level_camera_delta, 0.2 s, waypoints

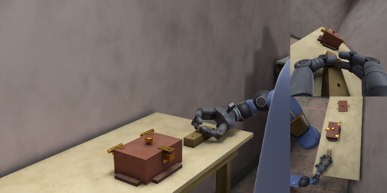R 197 503 1372, -82 4 -57, -52 -47 71, 3, tips 0 -15 158, 15 9 159, -15 13 160. Base. Camera 562, -1 26 96, 100 2 0

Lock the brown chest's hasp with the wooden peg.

R500485500501500499497t500506498i500496499m500493497 B500500500
